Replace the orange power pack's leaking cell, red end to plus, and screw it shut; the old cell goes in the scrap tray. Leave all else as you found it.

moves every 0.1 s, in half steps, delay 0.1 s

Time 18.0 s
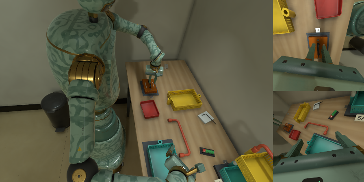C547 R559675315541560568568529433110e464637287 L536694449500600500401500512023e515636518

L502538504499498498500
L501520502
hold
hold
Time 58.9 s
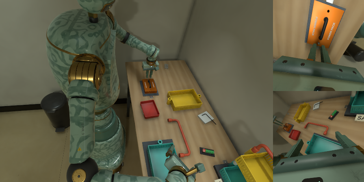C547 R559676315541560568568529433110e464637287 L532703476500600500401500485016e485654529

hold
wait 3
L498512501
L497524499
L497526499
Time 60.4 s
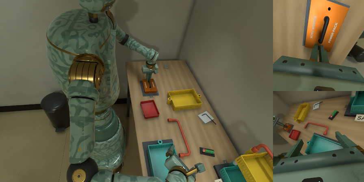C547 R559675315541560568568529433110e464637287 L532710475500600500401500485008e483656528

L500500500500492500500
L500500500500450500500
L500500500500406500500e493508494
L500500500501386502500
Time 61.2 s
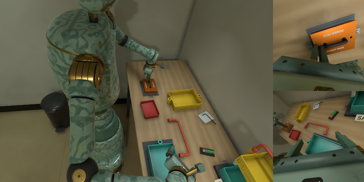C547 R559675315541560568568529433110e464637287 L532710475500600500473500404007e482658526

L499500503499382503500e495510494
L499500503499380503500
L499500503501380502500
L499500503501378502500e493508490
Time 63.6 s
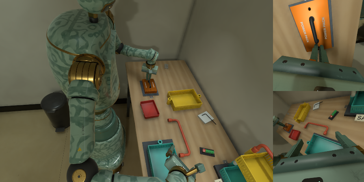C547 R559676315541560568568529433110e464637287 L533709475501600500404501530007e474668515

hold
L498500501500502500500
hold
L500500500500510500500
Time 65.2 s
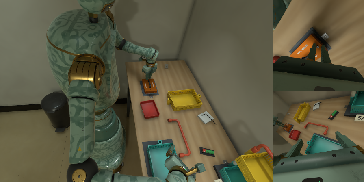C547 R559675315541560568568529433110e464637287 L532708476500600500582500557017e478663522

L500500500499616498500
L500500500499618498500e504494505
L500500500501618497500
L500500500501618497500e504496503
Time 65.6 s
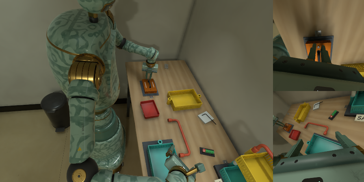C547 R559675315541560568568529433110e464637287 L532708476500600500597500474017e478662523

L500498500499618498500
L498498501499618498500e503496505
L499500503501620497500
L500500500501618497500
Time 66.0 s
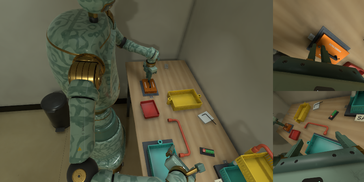C547 R559676315541560568568529433110e464637287 L532708476500600500541500409017e479661524

L500498500499616498500e504496503
L500498500499618498500
L499500498499618498500
L499500498499618498500e504496503
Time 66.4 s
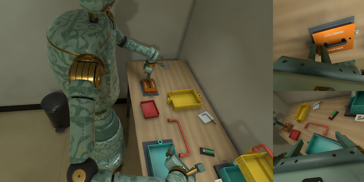C547 R559675315541560568568529433110e464637287 L532708476500600500456500410017e480660525

L499502498499616498500
L500504496499610498500
L501508497501568497500
L500512500500526500500e494508492
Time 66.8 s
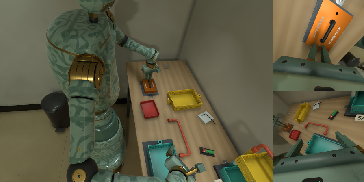C547 R559675315541560568568529433110e464637287 L532708475500600500405500470017e481659526

L499508498
L499502498500500500483
L500500500
hold
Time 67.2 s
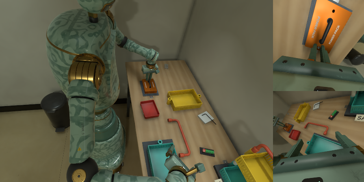C547 R559675315541560568568529433110e464637287 L532710475500600500403500475008e481660524

hold
L498500501500490500500
L498500501500450500500
L498500501501406502500
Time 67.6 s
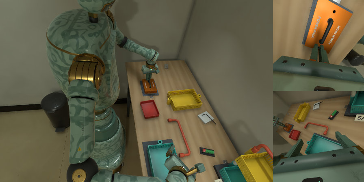C547 R559676315541560568568529433110e464637287 L532710475500600500405500467008e481660525

L498500501501386502500e494510492
L500500500499382503500
L500500500499380503500e493510490
L501500502501380502500
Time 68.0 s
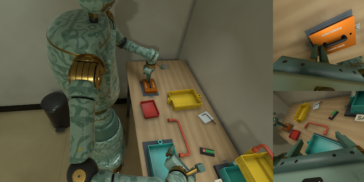C547 R559675315541560568568529433110e464637287 L532710475500600500462500408008e480661523

L500500500501380502500e493510490
L498500501501380502500
L498500501501380502500e493510490
L498500501501380502500
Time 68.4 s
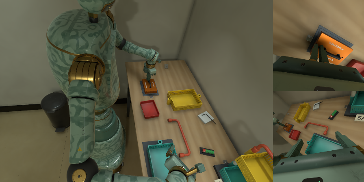C547 R559676315541560568568529433110e464637287 L533710475500600500549500413008e478663522

L499500503501380502500e492510488
L499500503499378503500
L499500503499380503500e492510488
L497502504502380504500
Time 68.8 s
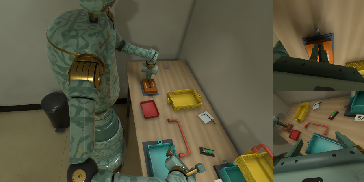C547 R559676315541560568568529433110e464637287 L533710475501600499599499483007e477665519

L497502504502380504500e493510486
L497502504502382504500
L497502504500380504500e491510486
L497502504499380503500
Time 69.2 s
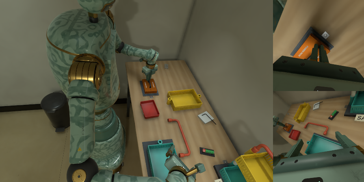C547 R559676315541560568568529433110e464637287 L533710475500600500575500566007e475667517

L496502502501378502500e490512483
L498500501502378504500
L498502501500380504500e491512480
L498502501499380503500
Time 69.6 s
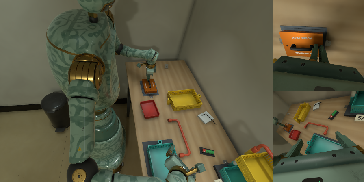C547 R559676315541560568568529433110e464637287 L533710475500600500495500600007e474669513

L498502501501378502500e487514477
L498502501501380502500
L498502501501380502500e488516475
L498502501501388502500
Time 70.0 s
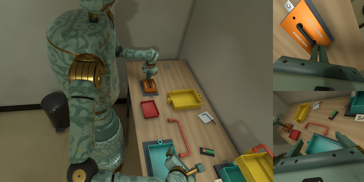C547 R559676315541560568568529433110e464637287 L533709475500600500419500558007e472672509

L498502501501430502500
L498502501500476500500
hold
hold
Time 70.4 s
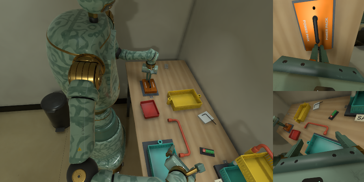C547 R559675315541560568568529433110e464637287 L533709475501600500402501519007e470674506

L496502502499500503510
hold
hold
hold
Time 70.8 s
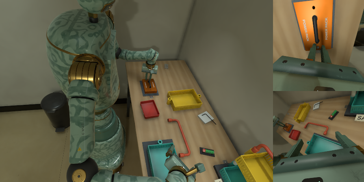C547 R559675315541560568568529433110e464637287 L532709475500600500402500518017e470674506

L501500502500510500500
L499498503499550498500e502496508
L500494504499594498500
L500492504501616497500
L499490503501620497500e508486523
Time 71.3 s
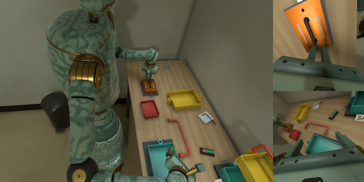C547 R559675315541560568568529433110e464637287 L532709476500600500415500552017e471672508

L498492501499620498500e507490514
L500494500499618498500e507492514
L500498500499618498500
L500498500499620498500e506492513
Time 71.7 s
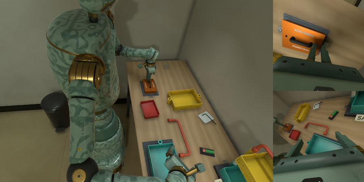C547 R559676315541560568568529433110e464637287 L532708476500600500487500599017e473670513

L500500500499618498500
L500500500499618498500e506492508
L501498502499620498500
L500498500501620497500e504494509
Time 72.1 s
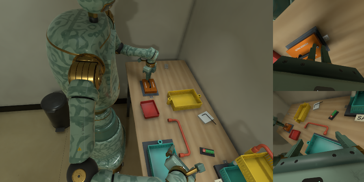C547 R559675315541560568568529433110e464637287 L532708476500600500569500572017e474668515

L500500500501618497500
L500500500499618498500e503496507
L498500501499620498500
L498500501499620498500e503494507
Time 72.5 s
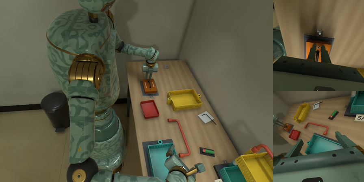C547 R559675315541560568568529433110e464637287 L532708476500600500600500492017e475666517

L500498500501618497500
L500498500501618497500e505494506
L500498500499618498500
L500500500499618498500e503494507
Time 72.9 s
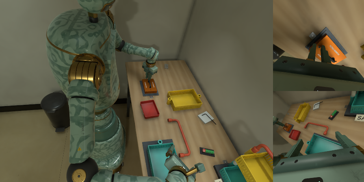C547 R559675315541560568568529433110e464637287 L532707476500600501556500417017e476665519

L501500502499620498500
L500500500499618498500e503496505
L499498498499620498500
L499498498499620498500e502496504
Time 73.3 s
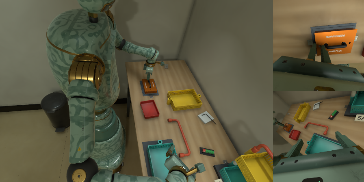C547 R559675315541560568568529433110e464637287 L532708476500600500471500404017e478664521

L501500497499620498500
L500504496499610498500
L499510498499570498500e499504498
L500512500
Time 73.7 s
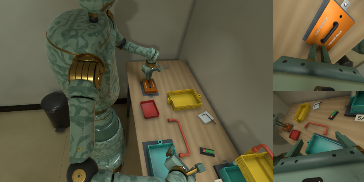C547 R559675315541560568568529433110e464637287 L532708475500600500408500460017e479662522

L499508498500504500500
L500502500500500500483
hold
hold
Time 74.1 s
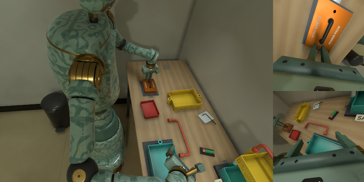C547 R559675315541560568568529433110e464637287 L533710475500600500404500471008e478663521

hold
L498500501500492500500
L498500501500450500500
L498500501501404502500e493508490
L498500501501384502500
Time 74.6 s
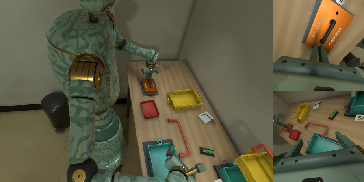C547 R559676315541560568568529433110e464637287 L533710475500600500410500457008e478664521

L498500501501380502500e492510488
L498500501499380503500
L500500500499380503500e493510486
L500500500501378502500
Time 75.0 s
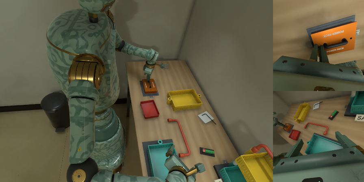C547 R559675315541560568568529433110e464637287 L532710475500600500475500403008e476665519

L501500502501380502500e492512484
L501500502501380502500
L499500503501382502500e492512484
L499500503501378502500
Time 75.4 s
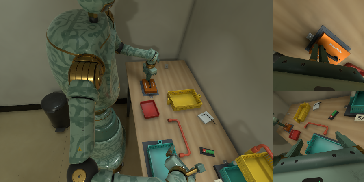C547 R559676315541560568568529433110e464637287 L532710475500600500560500420007e474668516

L499500503501376502500e491512482
L500502504502380504500
L497502504500382504500e492512479
L497502504502380504500
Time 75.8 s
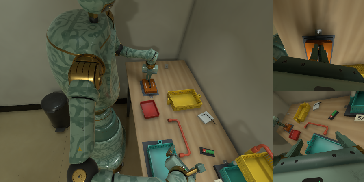C547 R559676315541560568568529433110e464637287 L533709475500600500600500498007e473670512

L497502504502380504500e489512477
L495502504502380504500
L495502504502382504500e486514471
L495502503499380503500
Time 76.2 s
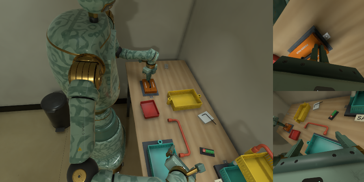C547 R559676315541560568568529433110e464637287 L533709475500600500564500577008e471673507

L498502501501380502500e495506489
L498502501502382504500
L498502501500380504500e501500497
L498502501499380503500e498500501
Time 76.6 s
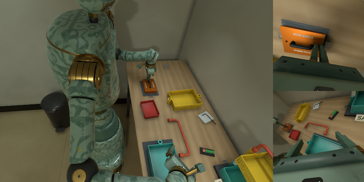C547 R559676315541560568568529433110e464637287 L533709475500600500479500598007e470675503

L498502501501380502500
L496502502501380502500e490512469
L496502502501388502500
L496502502501430502500
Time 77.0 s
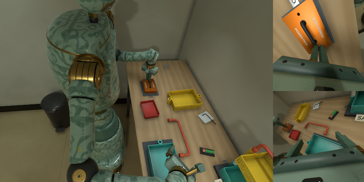C547 R559676315541560568568529433110e464637287 L533709475501600500411501545007e469676500

L496502502501474502500
hold
hold
L496502502501502502510
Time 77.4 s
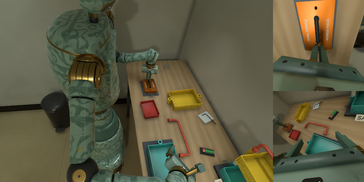C547 R559676315541560568568529433110e464637287 L533709475501600500401501515007e468677497

hold
hold
hold
L498500501498508501500
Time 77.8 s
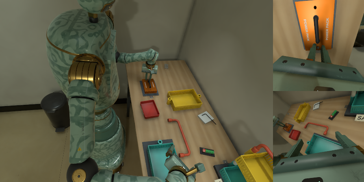C547 R559675315541560568568529433110e464637287 L533709475500600500401500515018e468677497

L499498503497550499500
L502494504499594498500
L502490504501616497500e521474559
L501490502499618498500e520476552
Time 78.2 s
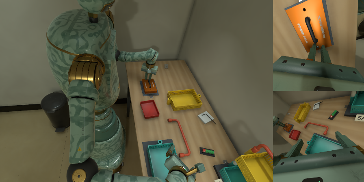C547 R559675315541560568568529433110e464637287 L532709476500600500413500549017e469675502

L499492503499618498500e514484533
L501494502499618498500e508488523
L500496500499618498500
L500500500499620498500e506492513
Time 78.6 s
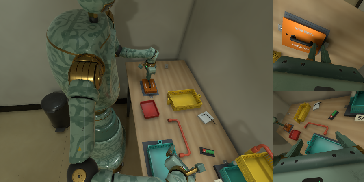C547 R559675315541560568568529433110e464637287 L533707476500600500483500599017e472671510

L500500500499620498500
L500500500499618498500e505494511
L500498500499618498500
L498500501501620497500e504494509
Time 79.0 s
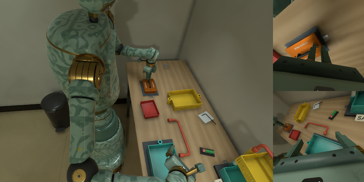C547 R559675315541560568568529433110e464637287 L533707476500600500566500576017e474669513

L500498500501620497500
L500498500499618498500e503494507
L500500500499618498500
L498500501499618498500e502496508
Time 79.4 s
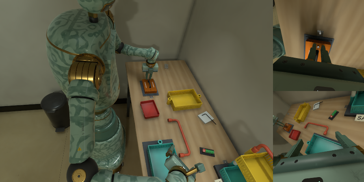C547 R559675315541560568568529433110e464637287 L533707476500600500600500496017e475668516

L500498500499618498500
L500500500499618498500e504494509
L500500500499618498500
L500498500499618498500e502494508
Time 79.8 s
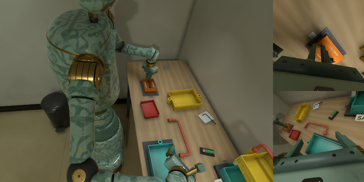C547 R559675315541560568568529433110e464637287 L533707476500600500560500420017e476666518

L501498502498620496500
L498500501499620498500e501496506
L499500498501618497500
L501500497499620498500e504496505
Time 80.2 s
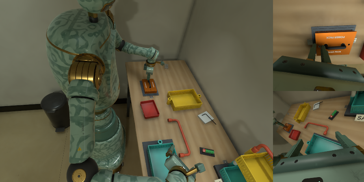C547 R559675315541560568568529433110e464637287 L533707476500600500476500403017e477665519

L501500497499618498500
L500502496499612498500e504498503
L501508497499570498500
L499514498499524498500
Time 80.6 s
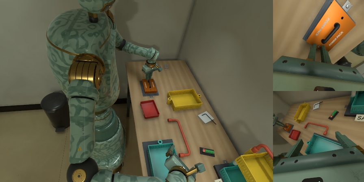C547 R559675315541560568568529433110e464637287 L533708475500600500410500456017e478664520

L498510501500504500500
L498502501500500500483
hold
hold
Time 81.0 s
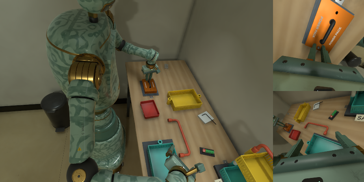C547 R559675315541560568568529433110e464637287 L533710475500600500406500467016e477664520

hold
L500500500500490500500
L500500500500450500500
L500500500501406502500e495508489
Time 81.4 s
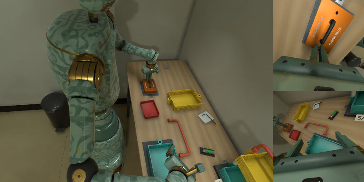C547 R559675315541560568568529433110e464637287 L533710475500600500407500464008e477664520

L500500500499386503500
L500500500499380503500e491512486
L500500500501380502500
L500500500501380502500e492512484
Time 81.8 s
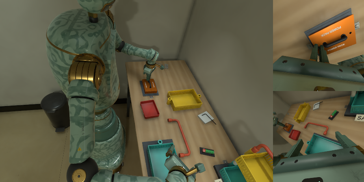C547 R559676315541560568568529433110e464637287 L533710475500600500459500409008e476666518

L500500500501378502500
L498500501501380502500e490512485
L498500501501380502500
L498500501501380502500e491512482
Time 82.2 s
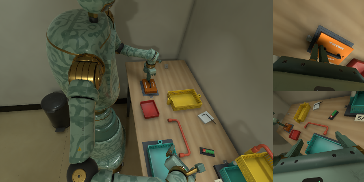C547 R559676315541560568568529433110e464637287 L533710475500600500546500411008e474669515

L499500503501378502500
L499500503499380503500e490512478
L499500503499380503500
L497500504502378504500e491512476
